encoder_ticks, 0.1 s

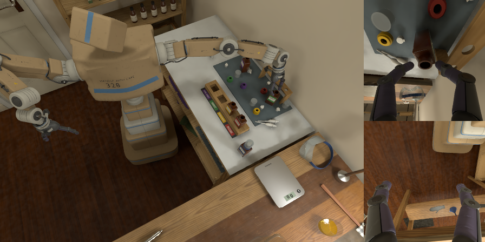R joints -13 140 23 126 -58 37 65, 301 -362 185, 0 0 -100, 0 100 0, 126, tips 0 -74 146, 0 74 147. L joints -46 112 -10 27 -28 59 19, 299 836 129, 34 16 -93, -42 91 0, 42, tips 0 30 146, 0 -29 147. Torso joints 476. Base. Camera 823 144 1145, -42 10 -90, 25 97 -1
1895,3639,2315,3482,1392,2470,2783,126,0,-74,146,0,74,147,1529,3326,1929,2359,1731,2724,2267,42,0,30,146,0,-29,147,476,0,0,2048

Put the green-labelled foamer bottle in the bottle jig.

1896,3639,2314,3482,1392,2470,2783,126,0,-74,146,0,74,147,1497,3323,1945,2352,1759,2723,2296,31,0,24,146,0,-23,147,476,0,0,2048
